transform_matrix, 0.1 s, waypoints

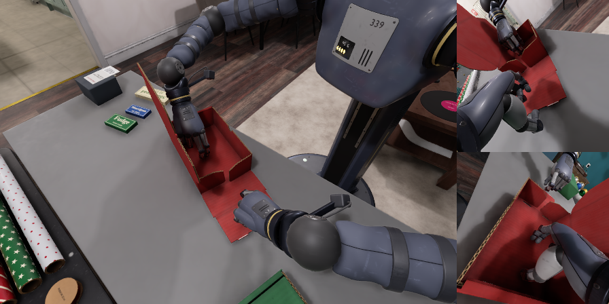R 519 -136 17, 1 0 -100, 7 100 0, 67, tips 15 7 124, 24 88 125, 6 89 125, -10 40 65, -21 39 58. L 498 153 18, 2 -14 -99, -11 98 -14, 26, tips 16 -18 107, 16 -74 107, 6 -44 74, -10 -40 66, -21 -39 59. Base. Camera 644 337 526, -28 -59 -75, -88 47 -5
right matrix: -0.997 0.073 0.010 0.519 0.073 0.997 0.004 -0.136 -0.009 0.004 -1.000 0.017; gripper: 0.067; thumb: 0.015 0.007 0.124; index: 0.024 0.088 0.125; middle: 0.006 0.089 0.125; ring: -0.010 0.040 0.065; little: -0.021 0.039 0.058
left matrix: -0.994 -0.110 0.017 0.498 -0.111 0.984 -0.142 0.153 -0.001 -0.143 -0.990 0.018; gripper: 0.026; thumb: 0.016 -0.018 0.107; index: 0.016 -0.074 0.107; middle: 0.006 -0.044 0.074; ring: -0.010 -0.040 0.066; little: -0.021 -0.039 0.059
base: 0.000 0.000 0.000

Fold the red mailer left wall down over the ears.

right matrix: -0.997 0.073 -0.004 0.518 0.073 0.997 0.000 -0.139 0.004 0.000 -1.000 0.005; gripper: 0.072; thumb: 0.015 0.003 0.124; index: 0.024 0.090 0.125; middle: 0.006 0.090 0.126
left matrix: -0.994 -0.110 0.017 0.500 -0.112 0.984 -0.140 0.154 -0.001 -0.141 -0.990 0.009; thumb: 0.016 -0.018 0.106; middle: 0.006 -0.044 0.075; little: -0.021 -0.039 0.060
base: 0.000 0.000 -0.001
